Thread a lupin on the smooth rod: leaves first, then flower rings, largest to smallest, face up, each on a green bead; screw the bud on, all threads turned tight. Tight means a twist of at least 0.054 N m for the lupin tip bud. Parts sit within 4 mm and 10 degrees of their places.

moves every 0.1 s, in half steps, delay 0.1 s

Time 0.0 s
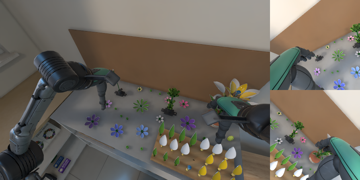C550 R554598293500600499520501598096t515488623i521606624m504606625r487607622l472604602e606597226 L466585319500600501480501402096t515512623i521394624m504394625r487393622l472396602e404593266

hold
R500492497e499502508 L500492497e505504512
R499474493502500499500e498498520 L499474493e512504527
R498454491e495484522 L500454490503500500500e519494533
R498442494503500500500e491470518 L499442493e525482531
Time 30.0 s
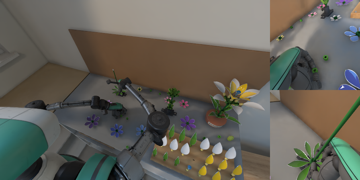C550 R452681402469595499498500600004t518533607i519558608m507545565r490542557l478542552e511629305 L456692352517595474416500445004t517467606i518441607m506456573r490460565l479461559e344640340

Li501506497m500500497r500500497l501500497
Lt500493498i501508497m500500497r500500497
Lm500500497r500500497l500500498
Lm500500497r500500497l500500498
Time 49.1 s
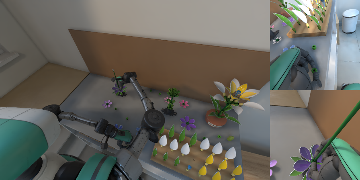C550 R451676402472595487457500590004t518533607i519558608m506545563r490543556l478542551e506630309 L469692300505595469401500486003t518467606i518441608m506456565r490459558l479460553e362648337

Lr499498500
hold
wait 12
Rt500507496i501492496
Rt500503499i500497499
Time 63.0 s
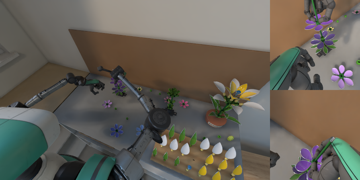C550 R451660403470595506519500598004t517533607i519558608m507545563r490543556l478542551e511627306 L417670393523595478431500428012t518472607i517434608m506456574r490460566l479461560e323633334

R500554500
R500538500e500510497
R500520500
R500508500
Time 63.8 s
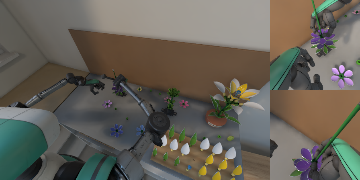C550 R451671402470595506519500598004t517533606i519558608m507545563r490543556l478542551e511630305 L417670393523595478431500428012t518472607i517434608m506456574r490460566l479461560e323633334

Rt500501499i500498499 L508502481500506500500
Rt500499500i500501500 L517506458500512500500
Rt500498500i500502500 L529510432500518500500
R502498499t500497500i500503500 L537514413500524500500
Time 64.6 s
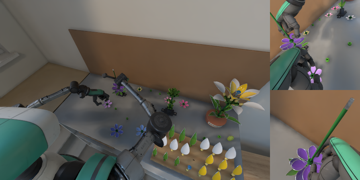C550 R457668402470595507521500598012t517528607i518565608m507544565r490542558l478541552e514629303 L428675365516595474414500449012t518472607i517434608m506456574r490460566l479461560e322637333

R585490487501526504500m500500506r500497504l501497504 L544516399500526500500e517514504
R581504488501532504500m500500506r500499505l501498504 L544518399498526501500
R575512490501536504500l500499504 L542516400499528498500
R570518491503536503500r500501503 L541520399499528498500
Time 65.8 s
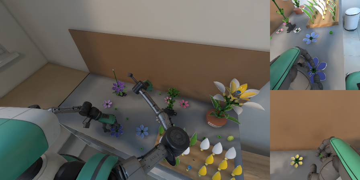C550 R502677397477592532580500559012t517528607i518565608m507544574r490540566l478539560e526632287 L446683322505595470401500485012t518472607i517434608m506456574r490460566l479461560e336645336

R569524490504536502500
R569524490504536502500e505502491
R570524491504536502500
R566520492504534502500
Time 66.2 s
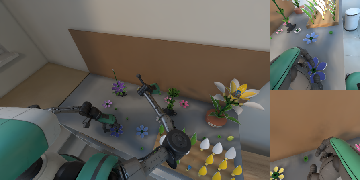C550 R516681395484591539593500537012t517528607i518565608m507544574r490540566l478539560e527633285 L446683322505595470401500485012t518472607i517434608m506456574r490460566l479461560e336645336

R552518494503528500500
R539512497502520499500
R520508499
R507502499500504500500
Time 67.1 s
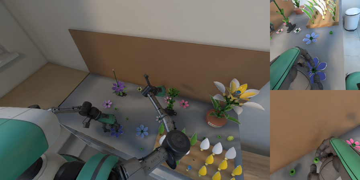C550 R525685394490590543597500523012t517528607i518565608m507544574r490540566l478539560e526634285 L446683322505595470401500485012t518472607i517434608m506456574r490460566l479461560e336645336

R527534501
R524532501
R513528500
R504518499
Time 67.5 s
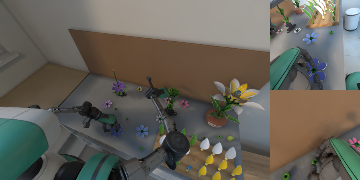C550 R530691394490590542597500523012t517528607i518565608m507544574r490540566l478539560e526636285 L446683322505595470401500485012t518472607i517434608m506456574r490460566l479461560e336645336

R500510500
hold
hold
Rt500503500i500497500
Rt500505500i500495500
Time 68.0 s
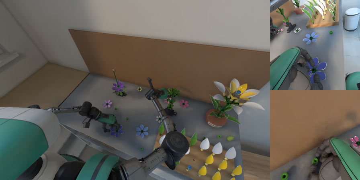C550 R530693394490590542597500523012t517528607i518565608m507544574r490540566l478539560e526637285 L446683322505595470401500485012t518472607i517434608m506456574r490460566l479461560e336645336

Ri501495500
Rt500503500i501495500
Ri501495500
Rt500498499i500499499
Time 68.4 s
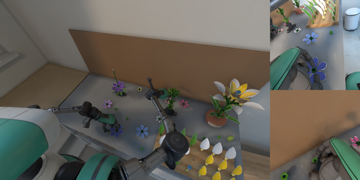C550 R530693394490590542597500523004t517533607i518560608m507544574r490540566l478539560e526637285 L446683322505595470401500485012t518472607i517434608m506456574r490460566l479461560e336645336

Rt500502497i500497497m500500499r500500499l501500498
Rt501506496i501495496m500500497r500500497
Rl501500497
Rt500507498i501493497m500500497r500500497
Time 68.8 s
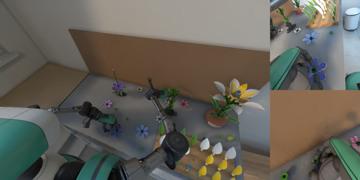C550 R530693394490590542597500523003t518533605i518559607m507544572r490540564l479539558e526637285 L446683322505595470401500485012t518472607i517434608m506456574r490460566l479461560e336645336

Rt500506498i501492497m500500497r500500497l500500497
Rm500500497
Rt500507497m500500497r500500497l500501498
Rm500500497l500501498
R499488498m500500497r499501497l500501498
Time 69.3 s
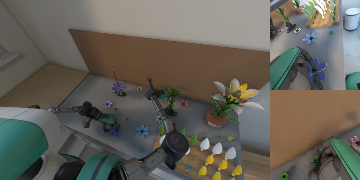C550 R530693394490590542597500523003t518534606i518558608m507544567r491540559l479540554e526637285 L446683322505595470401500485012t518472607i517434608m506456574r490460566l479461560e336645336

R493470498500498500500
R479450499500494500500m500501498l500501498e509478495
R458438499500486500500m500501498r500501499e511474494
R439432501500480500500e507476496
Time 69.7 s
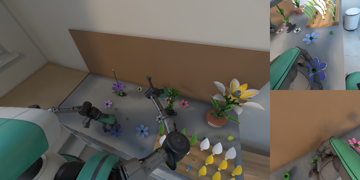C550 R527686394489590542597500525003t518534606i518558608m507544564r490541557l478541552e527634284 L446683322505595470401500485012t518472607i517434608m506456574r490460566l479461560e336645336

R427430503500476500500e504480502
R423430507500472500500i502492496r500502499
R420430509500470500500
R419428512500470500500
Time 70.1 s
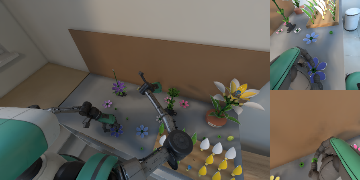C550 R514674395483590540592500539003t518534606i518558608m507545563r490542556l478541551e528631284 L446683322505595470401500485012t518472607i517434608m506456574r490460566l479461560e336645335

R418428510500470500500
R416428512500470500500
R418432510500470500500e488476526
R419430512500472500500e484472531
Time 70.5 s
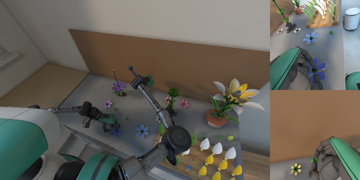C550 R495658398474590535580500560003t518534606i519558608m507545563r490543556l478541551e525626290 L446683322505595470401500485012t518472607i517434608m506456574r490460566l479461560e336645336

R421428511500472500500
R418430510500470500500
R418428510500470500500
R417430509500472500500
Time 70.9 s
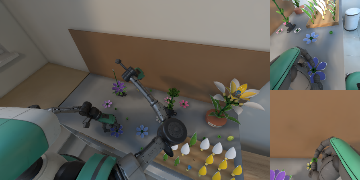C550 R479644400468590529566499575003t518534606i519558608m507545563r490543556l478541551e521622297 L446683322505595470401500485012t518472607i517434608m506456574r490460566l479461560e336645336

R417430509500472500500
R417432509501470502500e465470536
R420438509500470500500e461468537
R428454507500474500500e463476533
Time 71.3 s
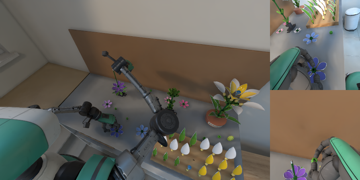C550 R464632401463590523552500585003t518534606i519558608m507545563r490543556l478541551e515618303 L446683322505595470401500485012t518472607i517434608m506456574r490460566l479461560e336645336

R441476507500482500500e469488525
R464492504501488502500e483496514
R483500501
hold
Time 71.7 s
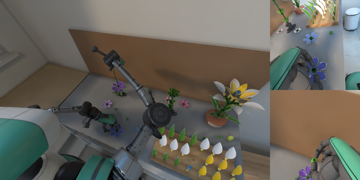C550 R451626403460590517539500592003t518534606i519558608m507545563r490543556l478541551e509614308 L446683322505595470401500485012t518472607i517434608m506456574r490460566l479461560e336645336

hold
hold
hold
hold
R502498499t501506497
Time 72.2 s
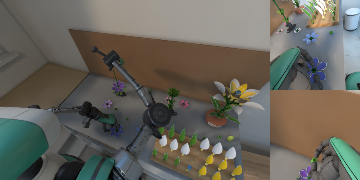C550 R451626403460590517539500592003t518534606i519558608m507545563r490543556l478541551e509615308 L446683322505595470401500485012t518472607i517434608m506456574r490460566l479461560e336645336

hold
R502500499
hold
hold
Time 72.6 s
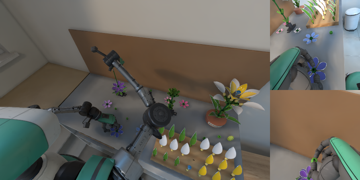C550 R451626403460590517539500592003t518534606i519558608m507545563r490543556l478541551e510615308 L446683322505595470401500485012t518472607i517434608m506456574r490460566l479461560e336645336

hold
R502506499 L511512504
R502516499 L522524511
R502524499 L524532514
R502528499 L521532513e520506502
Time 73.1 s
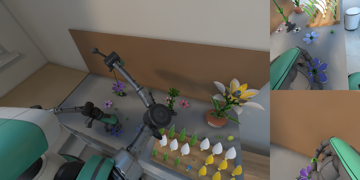C550 R451628403460590517539500592003t518534606i519558608m507545563r490543556l478541551e510615307 L449686324505595470401500485012t518472607i517434608m506456574r490460566l479461560e338646336

R500544500 L512528508
R500566500 L505520503t499497500i500503500
R499586498 L500512500t500495500i501506500
R499594498 Lt500495500
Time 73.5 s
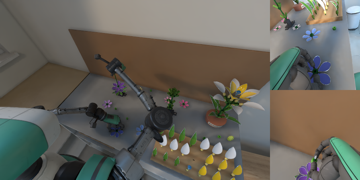C550 R452641402460590517539500592003t518534606i519558608m507545563r490543556l478541551e512622306 L451691325504595470401500486008t517470607i518437608m506456574r490460566l479461560e341648336

R500598500e508536488 Li501506500
R499596498 Li501506500
R499588498 Lt500502499i500502499
R499580498 Lt500499498i500503497m500500499r500500499l500500498
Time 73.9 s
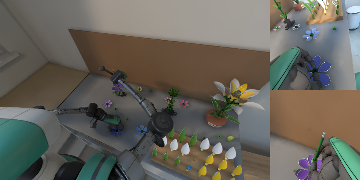C550 R452658402460590517539500592003t518534606i519558608m507545563r490543556l478541551e513628304 L451691325505595470401500485004t518468607i519442609m506456574r490460566l479461560e341648336

R500558500 Lt501495497i501504496m500500497r500500497
R502536499 Lt501494497i501505497l501500497
R500514500 Lt500498499i501503498m500500497r500500497
Lt499500499i500503498m500500497r500500497l501499497
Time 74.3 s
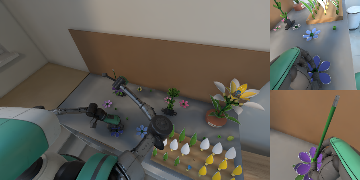C550 R452669402460590517539500592003t518534606i519558608m507545563r490543556l478541551e513633302 L451691325505595470401500485004t519467606i518441608m507456571r490460563l479461557e341648336

Lm500500497r500500497
Lm500500497r500500497l500500498
Lt500497499i501504499m500500497r500499498l500499498
hold
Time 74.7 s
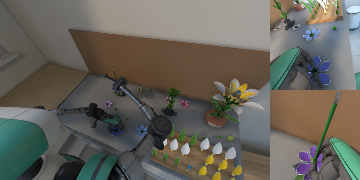C550 R452669402460590517539500592003t518534606i519558608m507545563r490543556l478541551e513634302 L451691325505595470401500485005t518468606i518441608m507456567r490460559l479460554e341648336

Rt501505498i501494496
Rt500502500i500498499 Lt499498499r499499499
Rt500499500i500501500
Rt500498500
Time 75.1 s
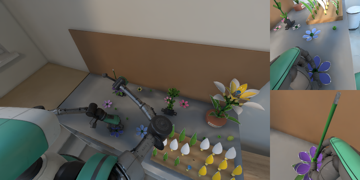C550 R452669402460590517539500592004t519533607i519558608m507545563r490543556l478541551e513634302 L451691325505595470401500485004t518467606i519441609m507456566r490459559l479459553e341648336

Rt500498500i500502500
Rt500497500i500502500
Rt499495500i499506500m500500502r500499501l500499501
Rt499497500m500499506r500499502l501498503
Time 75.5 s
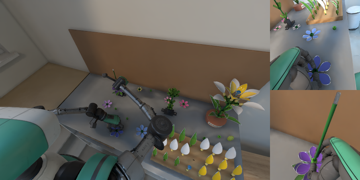C550 R452669402460590517539500592010t518529606i519562608m507545563r490543556l478541551e513634302 L451691325505595470401500485004t518467606i519441609m507456566r490458558l479459553e341648336

Rt499499500r500498506l500498505
Ri499501500m500500506r500499504
Rm500500505r500499506l500500502
Rm500500504r500499505l501500502
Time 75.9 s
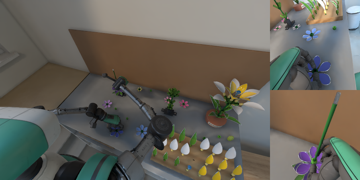C550 R452669402460590517539500592012t518528607i518566608m507544570r490541561l478539556e513634302 L451691325505595470401500485004t518467606i519441609m507456566r490458558l479459553e341648336

R503498497m500500503r500499503
R513488494r500500502l500500502
R525476487499502498500l500500502
R548472471497506497500e534480472 L502500499
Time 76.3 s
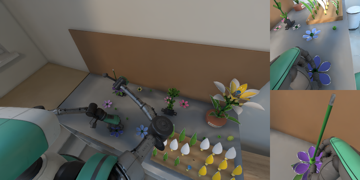C550 R453668402460590517539499592012t518528606i518565608m507544574r490540566l479539558e514633302 L451691325505595470401500485004t518467606i519441609m507456566r490458558l479459553e341648336

R570480453496512493500e547478456 L500496500
R584492439494520489500 L500480503
R585504430491526486500 L500458513500498500500
R583514424490528485500 L501436533500492500500
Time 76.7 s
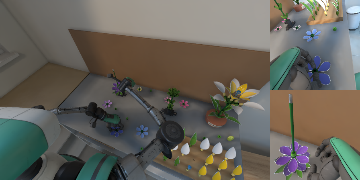C550 R470665390468593519551500586012t518528606i518565608m507544574r490540566l479539559e524629291 L451687326505595470401500485004t518467606i519441609m507456566r490458558l479459553e341646336

R581518423489530483500 L499422552498486501500
R583520421487532485500 L499418568500482500500
R583520421486532486500e529484447 L498420574500480500500
R580522421486532486500 L498422577500480500500i501505497
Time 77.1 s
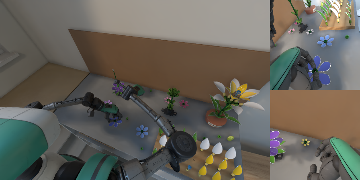C550 R487669374482597517568500574012t518528606i518565608m507544574r490540566l479539559e531628279 L451671339508595470404500474004t518467606i519441609m507456566r490458558l479459553e341639339

R579520420486532486500 L500422575500480500500
R578522418483532486500 L500424575500480500500e509456514
R579518420483530488500 L500424575500480500500
R579518420481530490500 L498422577500480500500
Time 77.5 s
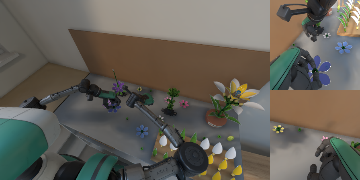C550 R501672359493599511581499559012t517528606i518565608m507544574r490540566l479539559e534626271 L451658352512595471408500462004t518467607i519441608m507456566r490458558l479459553e342633341

R581518418481532490500 L498422574500480500500
R583516421481530490500 L500422575500480500500
R587516426482528491500 L500422575501480502500
R595512440481524492500 L500424575501480502500
